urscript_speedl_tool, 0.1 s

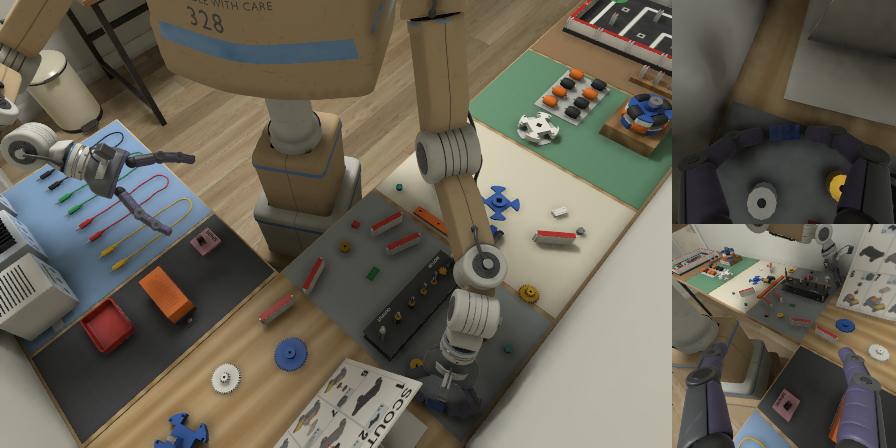R -348 626 462, 83 55 -6, -18 16 -97, 126, tips 0 -74 146, 0 74 147. L 114 864 121, -20 87 -45, -91 0 40, 43, tips 0 31 130, 0 -30 131. Base. Camera 865, -7 85 52, 100 8 0

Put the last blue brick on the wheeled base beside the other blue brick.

speedl(in_tool([0.000, 0.000, 0.000, 0.00, 0.00, 0.00]), a=5) # right
rq_move(0) # right
set_thumb([0.000, 0.000, 0.000]) # right
set_index([0.000, 0.000, 0.000]) # right
speedl(in_tool([-0.003, 0.000, 0.004, 0.00, 0.00, 0.00]), a=5) # left
rq_move(167) # left
set_thumb([0.000, 0.000, 0.000]) # left
set_index([0.000, 0.000, 0.000]) # left
set_base([0.000, 0.000, 0.00])
